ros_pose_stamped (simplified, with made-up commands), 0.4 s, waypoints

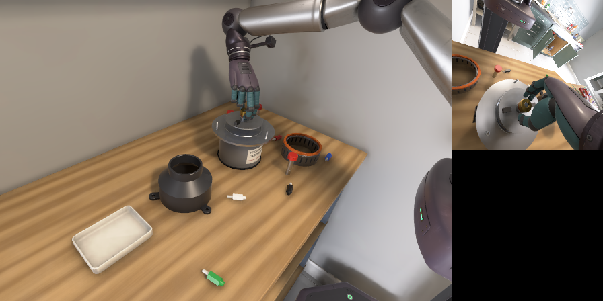R 604 -32 165, 0 0 -100, -78 63 0, 38, tips 15 20 124, 23 73 125, 6 73 125, -10 40 66, -22 39 60. Base. Camera 307 546 483, 42 -70 -58, -82 -56 8
pose: {position: {x: 0.6037, y: -0.0317, z: 0.1654}, orientation: {x: 0.431, y: -0.902, z: -0.001, w: 0.000}}
gripper: {position: 0.0381}
thumb: {thumb_x: 0.0149, thumb_y: 0.0201, thumb_z: 0.1241}
index: {index_x: 0.0232, index_y: 0.0731, index_z: 0.1251}
middle: {middle_x: 0.0064, middle_y: 0.0734, middle_z: 0.1250}
ring: {ring_x: -0.0101, ring_y: 0.0400, ring_z: 0.0661}
little: {little_x: -0.0217, little_y: 0.0393, little_z: 0.0596}
base: {forward: 0.0000, left: 0.0000, turn_left: 0.000}

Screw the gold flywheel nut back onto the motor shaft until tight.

pose: {position: {x: 0.6030, y: -0.0322, z: 0.1647}, orientation: {x: 0.427, y: -0.904, z: -0.001, w: 0.001}}
gripper: {position: 0.0147}
thumb: {thumb_x: 0.0150, thumb_y: 0.0322, thumb_z: 0.1242}
index: {index_x: 0.0233, index_y: 0.0611, index_z: 0.1251}
middle: {middle_x: 0.0064, middle_y: 0.0603, middle_z: 0.1251}
ring: {ring_x: -0.0101, ring_y: 0.0399, ring_z: 0.0659}
little: {little_x: -0.0214, little_y: 0.0393, little_z: 0.0597}
base: {forward: -0.0001, left: 0.0001, turn_left: 0.000}
